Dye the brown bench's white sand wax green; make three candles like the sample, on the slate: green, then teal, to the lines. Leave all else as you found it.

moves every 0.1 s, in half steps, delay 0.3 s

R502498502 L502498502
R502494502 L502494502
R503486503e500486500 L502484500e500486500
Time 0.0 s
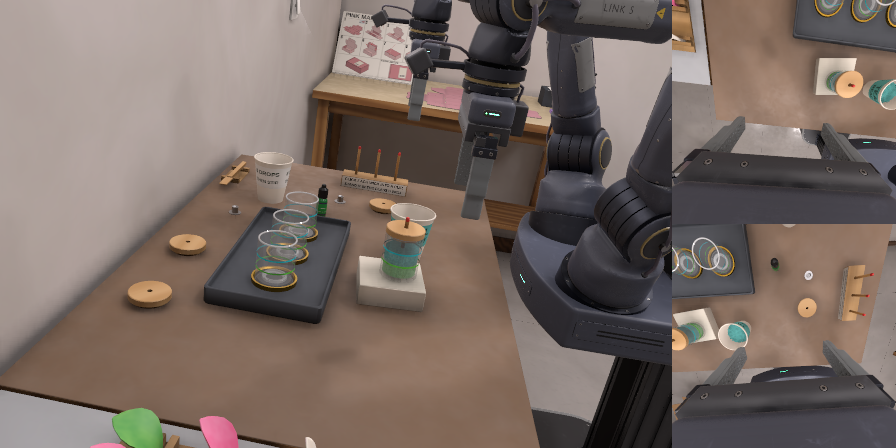C523 R543560532500600500511500599110e612502570 L548562426500600500511500599110e623502450

R504472501e500470500 L504470501e500470500
R502458500e500458500 L504456501e500458500
R502448502e498456500 L502448502e498456500
R502442502e498456500 L502442502e498456500
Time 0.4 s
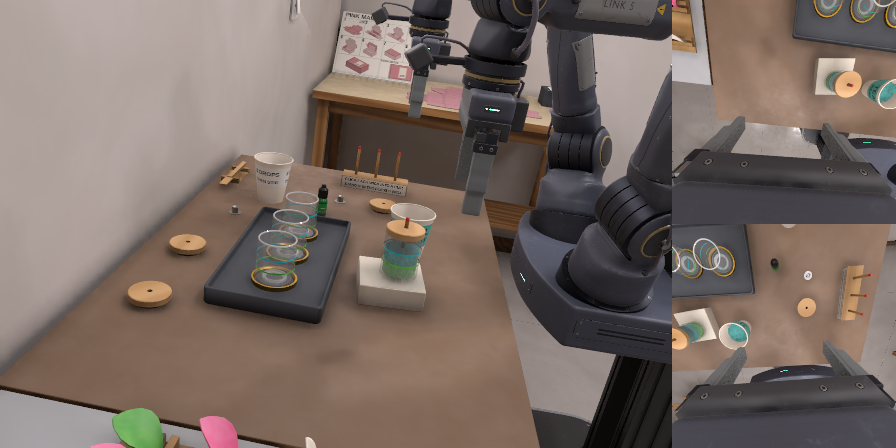C523 R544557532500600500511500599110e613500570 L548559426500600500511500599110e623499450

R502448502e500456500 L502448502e498456500
R504452501e500456498 L503452503e500456500
R504456501e500458500 L503456503e500458500
R502456500e500458500 L503454503e500458500
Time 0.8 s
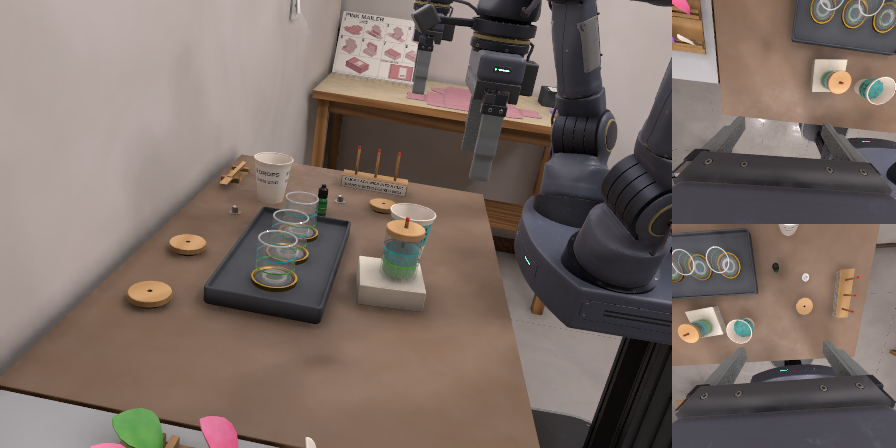C523 R543546532500600500511500599110e612493570 L548549426500600500511500599110e623492450

R502460502e498458500 L502458500e498458500
R502458502e500456500 L502456500e498456500
R503456503e500456500 L502456502e498456500
R503454503e500456500 L503454503e500456500
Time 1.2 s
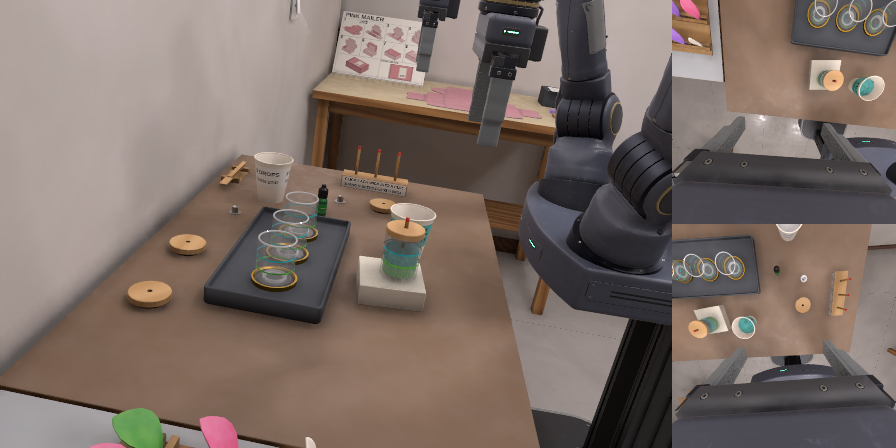C523 R543536532500600500511500599110e612481569 L548538426500600500511500599110e623480450

R503458503e500458500 L503458503e500458500
R502466502e500458500 L502466502e500458500
R502480502e498468500 L502480502e498468500
hold
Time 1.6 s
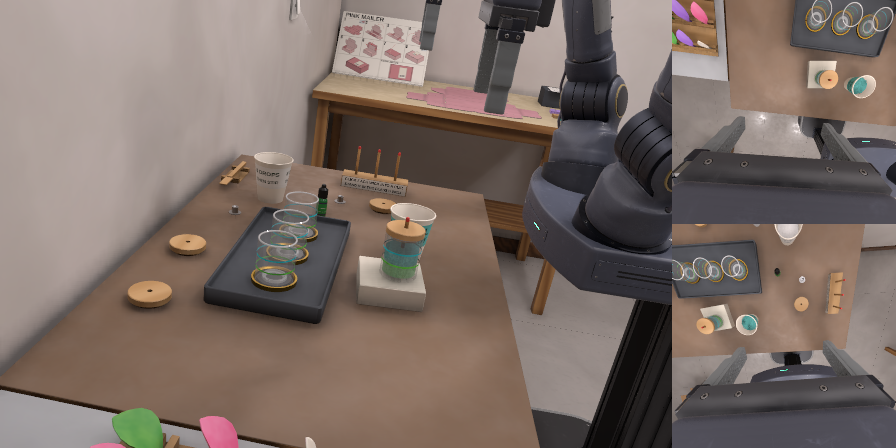C523 R544527532500600500511500599110e612472570 L548530426500600500511500599110e623471450

hold
hold
hold
R493514503500514500460
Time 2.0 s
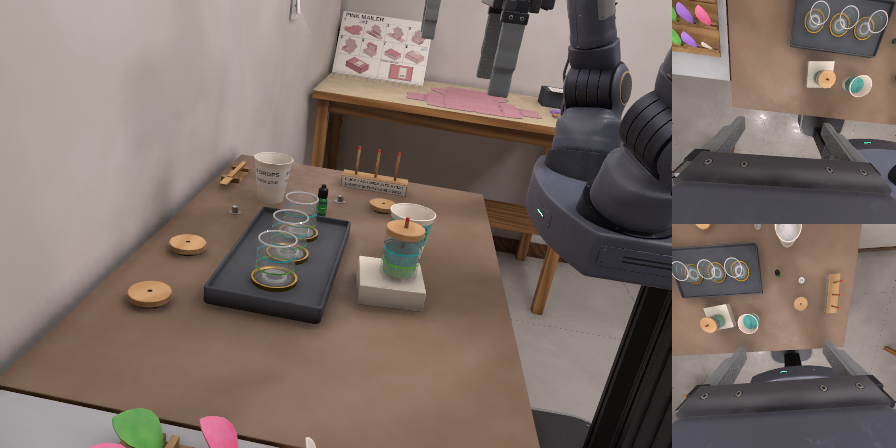C523 R543525532500600500511500599110e612468570 L548528426500600500511500599110e623467450

R481538502500532500460
R462572504500556500460
R450596503500576502500
R439612505500590502460
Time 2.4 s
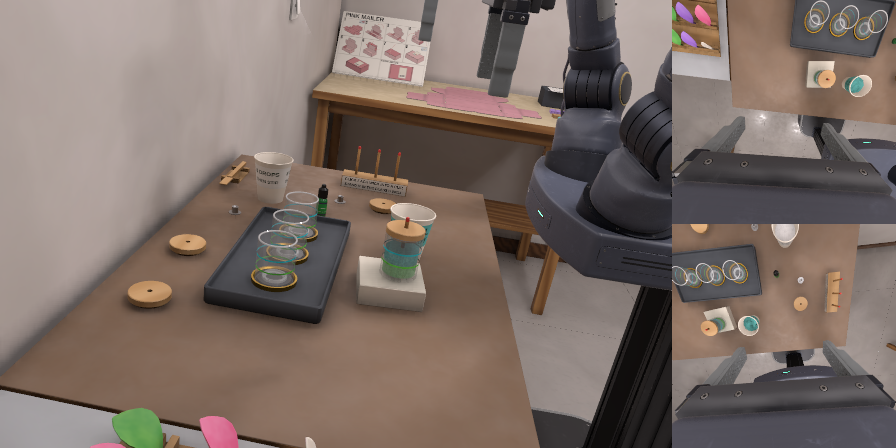C523 R541529532500600500522500598110e611469568 L548527426500600500511500599110e623467450

R438616504500596502461
R435620506500598502500
R433620505500598502500
R431624505500600502500
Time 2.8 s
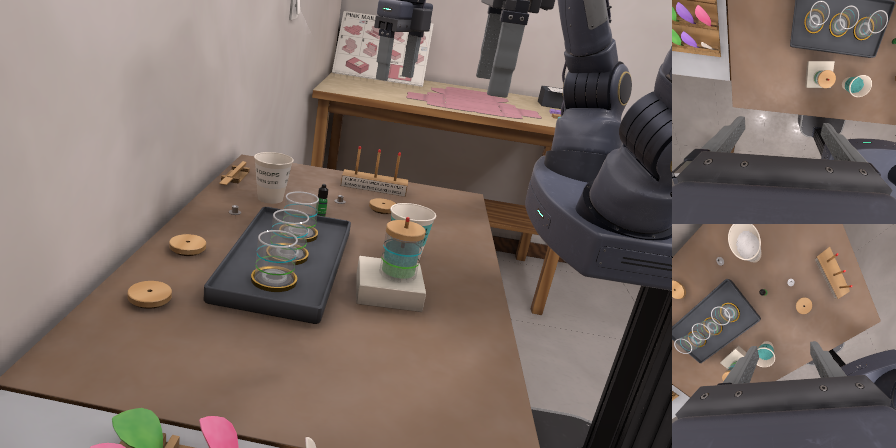C523 R529552533500600501575499566067e601476560 L548527426500600500511500599110e623467450

R434618503500596502500
R442606503500586502500
R452592503500574502500
R467560501500550502500
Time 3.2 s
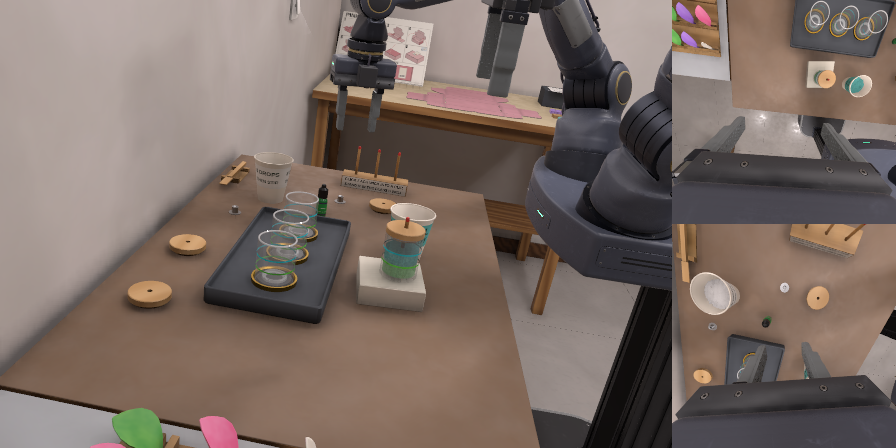C523 R516574533501600501600499510050e590488552 L548527426500600500511500599110e623467450

R484532500498528502500
R493512503500514502500
R500500502500504502500
hold
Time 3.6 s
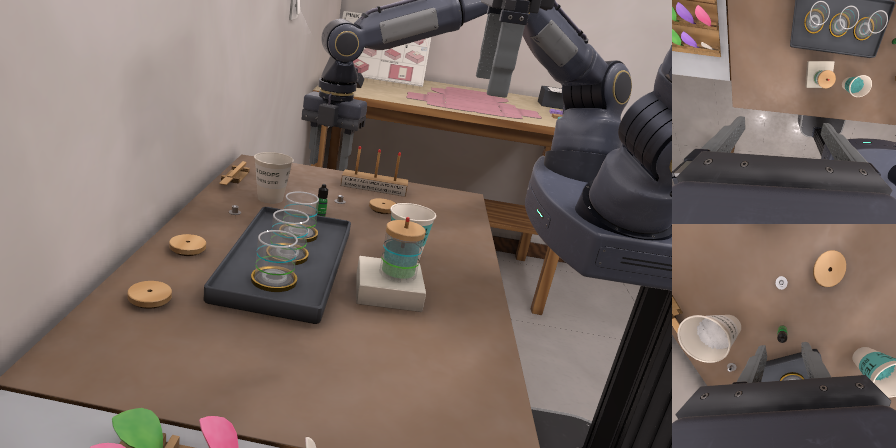C523 R507592534501600501593500462050e579505547 L548527426500600500511500599110e623467450

hold
hold
hold
hold
R503496503
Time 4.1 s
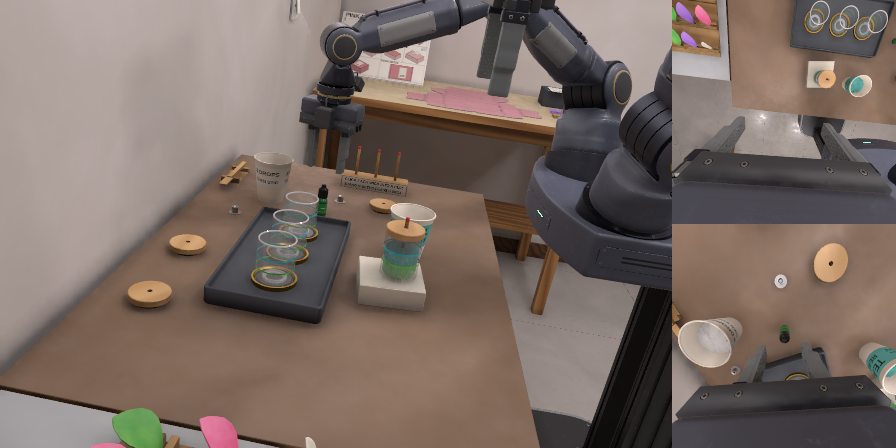C523 R506592534500600500592500461050e579505547 L548527426500600500511500599110e623467450

hold
R503498503
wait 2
R502504502
R502514502
R504528501
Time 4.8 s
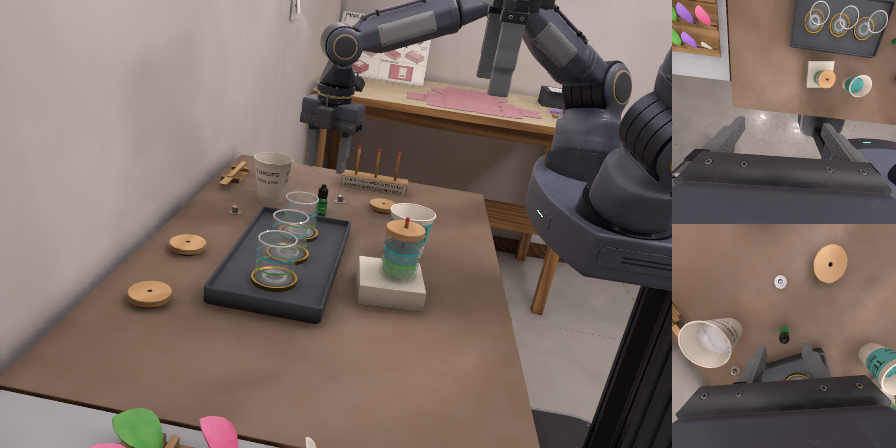C523 R507592534500600500592500461050e579505547 L548527426500600500511500599110e623467450

R504540501
R504546501
R502542502
R502534502
